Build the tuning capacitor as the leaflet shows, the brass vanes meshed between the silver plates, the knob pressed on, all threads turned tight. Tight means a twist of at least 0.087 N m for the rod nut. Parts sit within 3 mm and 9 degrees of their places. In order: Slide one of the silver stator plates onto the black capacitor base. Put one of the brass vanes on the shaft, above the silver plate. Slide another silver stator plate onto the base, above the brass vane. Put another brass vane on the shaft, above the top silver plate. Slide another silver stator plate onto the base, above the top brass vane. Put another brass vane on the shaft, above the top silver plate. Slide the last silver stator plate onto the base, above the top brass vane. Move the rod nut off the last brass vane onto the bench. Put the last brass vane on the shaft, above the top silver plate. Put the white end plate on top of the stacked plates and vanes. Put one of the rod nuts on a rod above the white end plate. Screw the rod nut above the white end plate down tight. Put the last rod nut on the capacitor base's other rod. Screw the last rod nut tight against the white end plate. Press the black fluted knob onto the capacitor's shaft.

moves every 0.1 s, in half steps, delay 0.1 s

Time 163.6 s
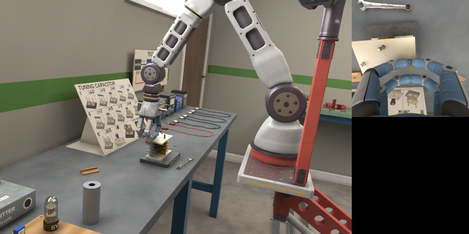C512 R481585531500600500463500407005t518490630i518510631m482506630r482494630e534444517

R512502511500606500500t500507496i500489494m500491495r500509495
R514502507500602500500
R514502504500592500500t500508496i500487493m500490494r500510494
R512502501500576500500
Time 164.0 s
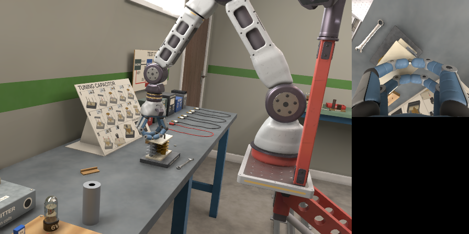C512 R483585534500600500406500467005t518490630i518510631m482506630r482494630e535444518

R507502500500546500500
hold
hold
hold
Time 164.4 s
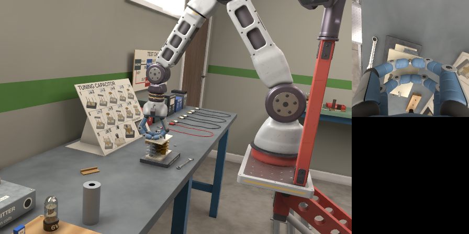C512 R485585534500600500400500503005t518490631i518510631m482506630r482494630e536443519

R498502499500494500500t500504498i500493497m500495497r500506497
R498502499500484500500t500499500i500499500m500499500r500501500
R494502498500460500500i500501500m500501500r500499500
R491502499500436500500t500499500
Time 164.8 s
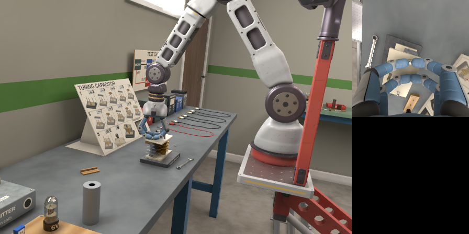C512 R485585534500600500400500495005t518489630i518510631m482506630r482494630e536443519

R488502497500414500500t500499500i500502500m500501499r500499499
R486500493502400501500t500498500i500502500m500501499r500499499
R485500490502394501500t500494500i500505500m500505500r500495500
R488500489502394501500t500493500i500505500m500507501r500493501
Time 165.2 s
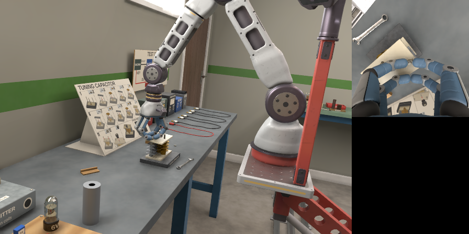C512 R482585533500600500423500437009t518487631i518512631m482508630r482492630e535444518

R492502487501394498500t500497500i500503500m500507501r500493501
R494500484501394498500t500505500i500497500m500498501r500502501
R497500483500396500500t500508500i500495500m500495500r500505500
R500500483502398501500t500507500i500495500m500495500r500505500
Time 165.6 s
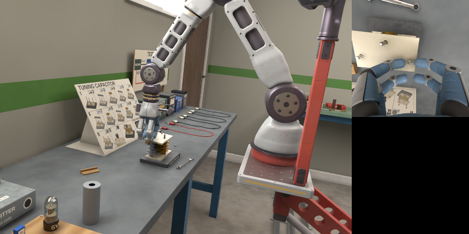C512 R480585530501600500489500401013t518485631i518515631m482513631r482487631e533444517

R503500485502408501500t500505500i500495500m500495500r500505500
R505500489500424500500t500499500i500497500m500495500r500505500
R503500495500458500500t500500499i500498499m500498499r500502499
R501502498500490500500t500502498i500495497m500496497r500504497
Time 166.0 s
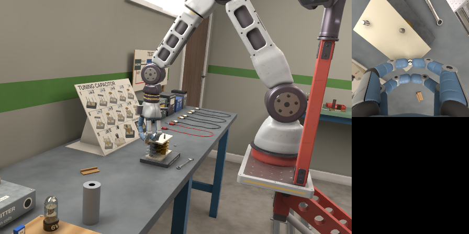C512 R481585527500600500548500412006t518489631i518511631m482507631r482493631e534444515

R499502502500508500500t500503498
R499500502500514500500t500504498i500494497m500495497r500505497
R497500505500536500500
R496500509500562500500m500496498
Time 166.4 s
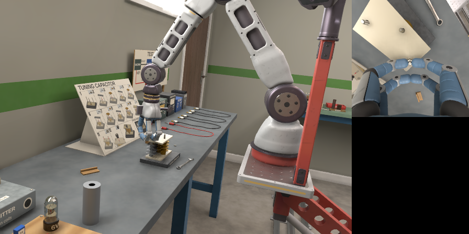C512 R481585527500600500542500409005t518489630i518510630m482506630r482494630e534444515

R498502513497584501500t500504498
R499502516499596502500t500505498i500493496m500495497r500505497
R503502517500602500500i500492496m500494497r500506497
R506502516500604500500t500505497i500491495m500493496r500507496
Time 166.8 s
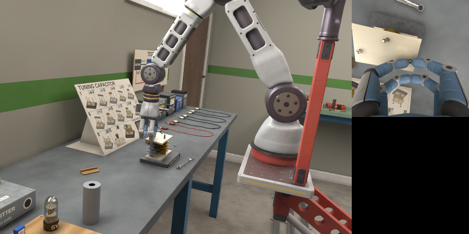C512 R480585530500600500481500402005t518490630i518510631m482506630r482494630e534444516

R510502514498606499500t500506497i500490495m500492496r500508496
R511502512498606499500i500489494m500492495r500508495
R513502509500604500500t500507496m500491494r500509494
R514502507500602500500i500488493m500490494r500510494
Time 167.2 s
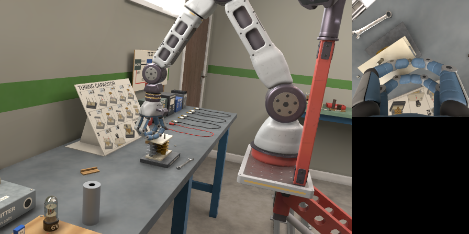C512 R482585533501600500418500443005t518490630i518510631m482506630r482494630e534444518

R514502504500592500500t500508495i500487492
R512502501500576500500
R507500500500544500500
Rt500506496i500490494m500492495r500508495
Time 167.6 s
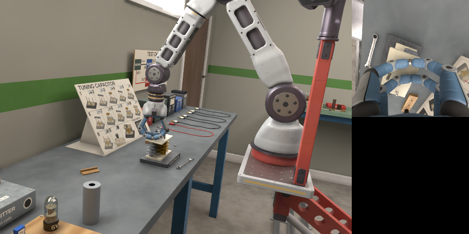C512 R485585534500600500400500500005t518490630i518510631m482506629r482494629e536443519

R500500500502496501500t500502499i500496498m500497498r500503498
R498500499502484501500t500499500i500501500m500501500r500499500
R494502498500462500500
R489502498500438500500t500498500i500501500m500501500r500499500
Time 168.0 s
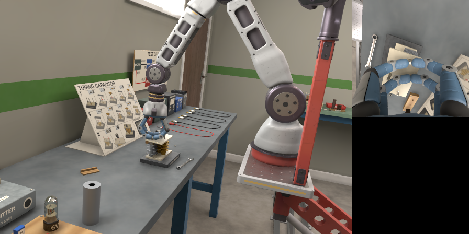C512 R485585534500600500400500494005t518490630i518511631m482507630r482493630e536443519

R488500497500416500500t500498500i500502500m500501500r500499500
R487500494500402500500t500496500i500504500m500503500r500497500
R487500491500396500500t500495500i500506500m500507500r500493500
R486500488502394501500t500497500i500504500
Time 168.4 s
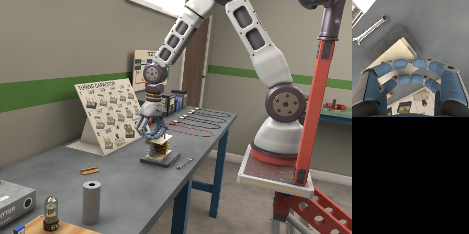C512 R482585533500600500423500437011t518486630i518513630m482509630r482491630e535444518

R490500486502394501500i500501500
R494500484503394499500t500504500i500498500m500498501r500502501
R498500484501394498500t500507501i500495500m500496501r500504501
R500500483500396500500i500495500
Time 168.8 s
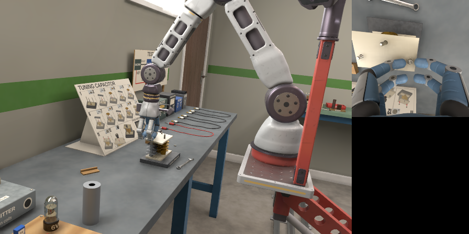C512 R480585530500600501489501401014t518486630i518515630m482513630r482487630e534444517

R503500485500408500500t500504500i500495500m500495500r500505500
R503500488500426500500t500499500i500495500m500495500r500505500
R503502495500458500500i500495500m500495500r500505500
R501502498500490500500t500501499i500498499m500498499r500502499
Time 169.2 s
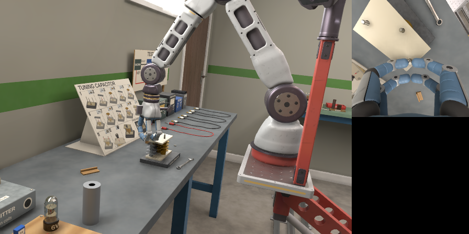C512 R481585527500600500548500412006t518489631i518510631m482508631r482493631e534444515

R499502502500508500500t500504497i500496497m500496496r500504496
R498502503500516500500
R498502506500536500500t500505498i500495497m500496497r500504497
R496500509499562502500
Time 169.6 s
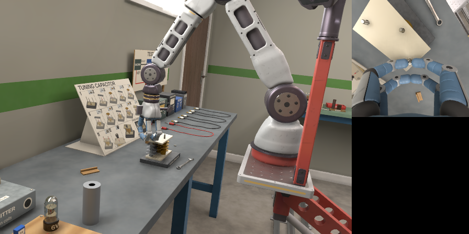C512 R481585528500600500542500409005t518489630i518510630m482506629r482494629e534444515

R498500513499584502500
R499502516500598500500i500494497m500496498r500504498
R503502517498604499500i500492496m500495498r500505498
R506502516500604500500
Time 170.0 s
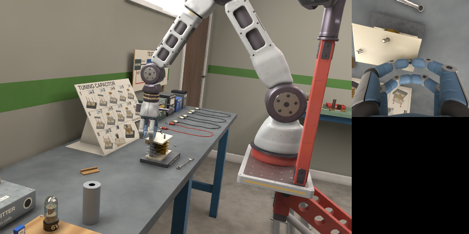C512 R480585530500600500481500402005t518490630i518510630m482506629r482494629e534444516

R508502513500604500500t501505497i500491495m500493497r500507497
R511502512500604500500
R513502509499606502500t500507496i500489494m500492495r500508495
R514502507499604502500
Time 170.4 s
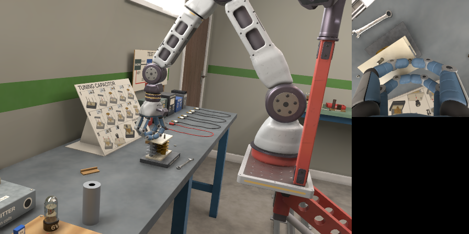C512 R482585533500600500418500442005t519490630i518510630m482506630r482494630e534444518

R515502503500592500500t500508496i500488493m500490494r500510494
R512502501500574500500
R507502500500544500500i500487492m500489493r500511493
Rt500506497i500490494m500492495r500508495
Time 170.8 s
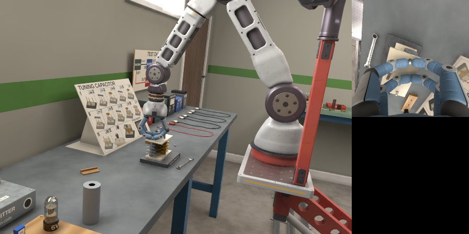C512 R485585534500600500400500499005t519490630i518510630m482506630r482494630e536443519

R498502499500498500500t500502499i500496498m500497498r500503498
R497502498500484500500t500499500i500501500m500501500r500499500
R494502498500460500500
R489502498500436500500t500499500m500501500r500499500
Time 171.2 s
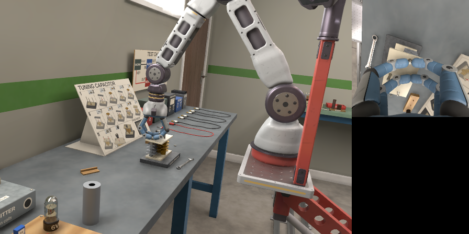C512 R485585534500600500400500495005t519489630i518510630m482507630r482493630e536443519

R488500497503414499500t500498500i500502500m500501500r500499500
R486500493503400499500t500496500i500504500m500503500r500497500
R487500491500396500500t500494500i500506500m500507500r500493500
R488500489500396500500t500497500i500504500r500493500
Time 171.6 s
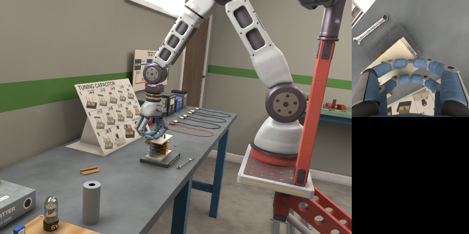C512 R482585533500600500423500436011t519486630i518513630m482509630r482491630e534444518

R491500484502394501500i500501500
R492500483502394501500t500504500i500498500m500498500r500502500
R497500483500394500500t500507500i500495500m500496500
R501500484500396500500
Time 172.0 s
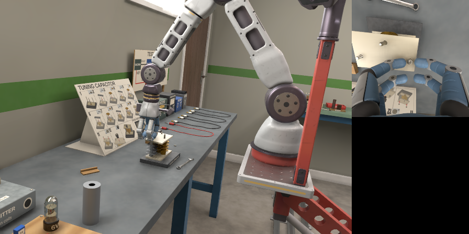C512 R480585530500600500489500401013t519486630i518515630m482513630r482487630e534444517

R504500486500408500500t500504500i500495500m500496500r500504500
R505500489500424500500t500499500i500495500m500496501r500504501
R502502494500458500500t500498500i500495500m500496501r500504501
R501502498500490500500i500501500m500495500r500505500
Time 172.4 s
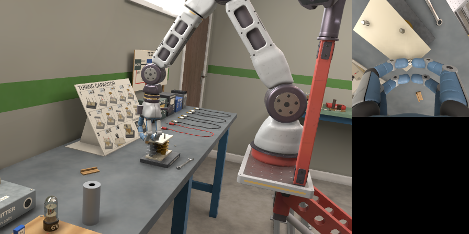C512 R481585527500600500548500412006t519489631i518510631m482508631r482491631e534444515

Rt500502499i500498499m500498499r500502499
Rt500504498i500495497m500496496r500504496
R499500502500502500500
Rt500504498i500494497m500496497r500504497
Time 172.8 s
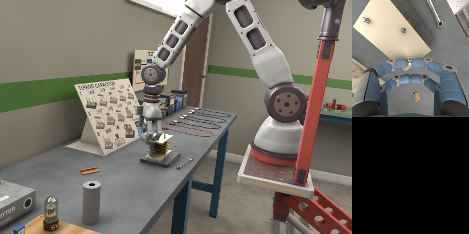C512 R481585527500600500548500412005t519489630i518510630m482506630r482493630e534444515

Rt500503499
Rt500504499i500493497m500495498r500505498
R499500502500504500500t500504498i500492496
R499502502500512500500t500505498i500491496m500494497r500506497
R497502505500536500500t500505497i500490494m500493496r500507496
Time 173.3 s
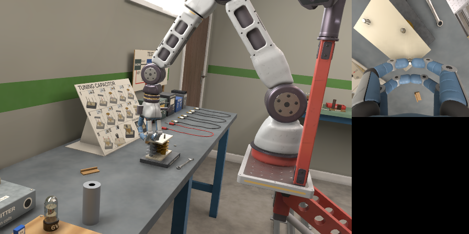C512 R481585527500600500546500411005t519490630i518510631m482506629r482494629e534444515

R496502509500562500500t500506497i500489494m500492496r500508496
R497502512500584500500i500488493m500492495r500508495
R499502516500596500500
R502502516499602502500t500507496i500487492m500490494r500510494
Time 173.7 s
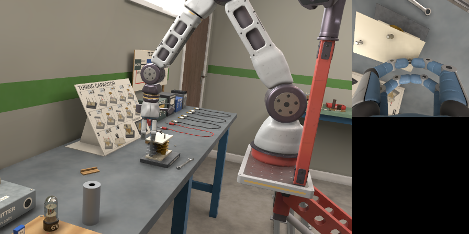C512 R480585530500600500499500400005t519490630i518510631m482506630r482494629e534444516

R504502515499604502500
R507502514500606500500t500508495i500485491m500489493r500511493
R510502514498606499500i500484490m500488492r500512492
R512502511500604500500t500509495m500487492r500513492
